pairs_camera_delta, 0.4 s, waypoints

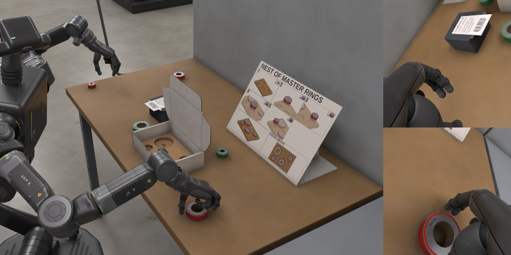R 19 248 1392, 1 84 54, 97 -15 21, 87, tips 15 -4 124, 24 98 126, 7 98 125, -10 40 66, -22 39 60. L -358 -234 1907, 0 85 53, -100 0 0, 43, tips 15 -17 124, 24 -76 126, 6 -76 126, -10 -41 66, -21 -39 59. Base. Camera 981, 0 -84 -54

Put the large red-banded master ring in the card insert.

R: position x=+0 y=+0 z=+0 rotation rx=+0.1 ry=+0.5 rz=-0.4 grip=-12 thumb thumb_x=+0 thumb_y=+7 thumb_z=+0 index index_x=+0 index_y=-6 index_z=+0 middle middle_x=+0 middle_y=-7 middle_z=+0 ring ring_x=+0 ring_y=+0 ring_z=+0 little little_x=+0 little_y=+0 little_z=-1 | L: position x=+0 y=+0 z=+1 grip=-1 thumb thumb_x=+0 thumb_y=+0 thumb_z=+0 middle middle_x=+0 middle_y=+0 middle_z=+0 ring ring_x=+0 ring_y=+0 ring_z=+0 little little_x=+0 little_y=+0 little_z=+0 | base forward=+0 left=+0 turn_left=+0.0
